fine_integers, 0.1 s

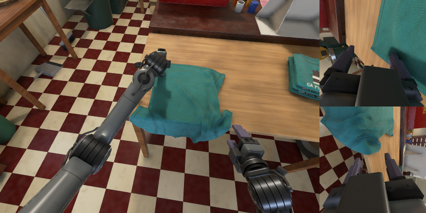R 463 -226 832, 87 7 -49, 50 1 87, 58. L 798 79 832, 77 0 -64, -64 0 -77, 89. Base. Head 8 58. Camera 229 10 1345, 53 7 -85, 14 -99 0
46275,-22568,83243,15587,16311,9789,5846,79790,7876,83185,-17020,17049,-7955,8866,0,0,0,1393,10111

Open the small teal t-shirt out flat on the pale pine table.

46481,-23180,83545,15502,16423,9976,5845,79750,7915,82883,-17029,17065,-7919,8907,1,0,1,1375,10110
